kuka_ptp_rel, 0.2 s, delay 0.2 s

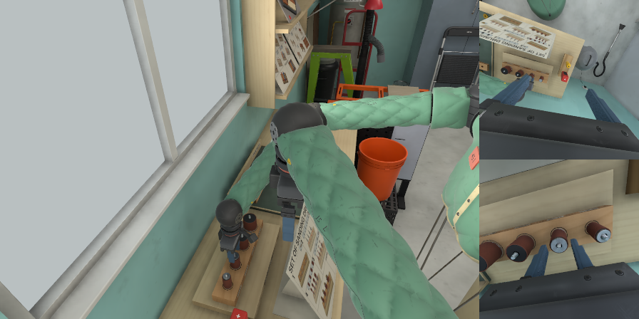R joints 79 10 -100 75 -98 76 -110, 833 134 143, 0 0 -100, 6 100 0, 45. L joints 105 64 -83 121 106 -104 60, 619 318 584, 0 0 -100, 0 100 0, 110. Torso joints 863. Base. Camera 581 770 1058, 25 -77 -59, -96 -26 -6

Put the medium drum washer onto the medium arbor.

R: PTP_REL {A1 0.84, A2 2.92, A3 0.09, A4 3.75, A5 0.09, A6 0.46, A7 0.75}
R: GRIP(60.0)
L: PTP_REL {A1 0.03, A2 -0.08, A3 0.00, A4 0.01, A5 0.02, A6 -0.02, A7 0.09}
